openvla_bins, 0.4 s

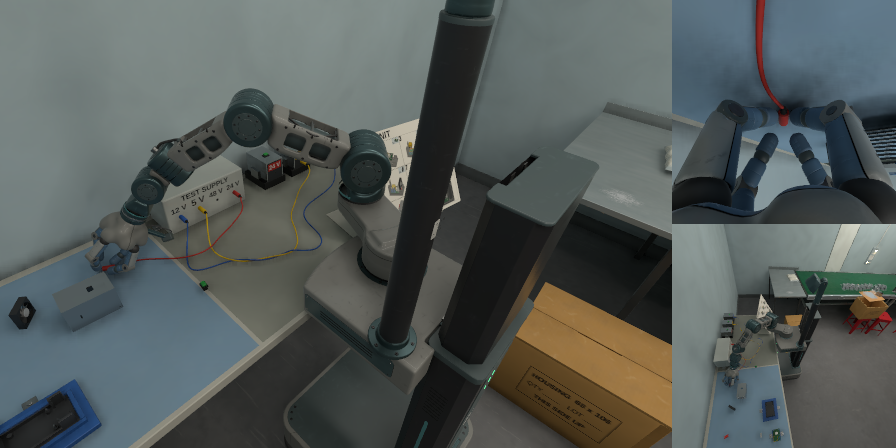R -579 97 967, -60 71 36, -33 19 -93, 28, tips 0 -23 157, 23 0 157, 0 24 157, -24 0 158. Base. Camera 735, 5 -78 -63

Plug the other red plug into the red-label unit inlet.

128 128 128 128 128 128 0 128 148 117 99 128 110 128 99 110 157 128 110 128 128 128
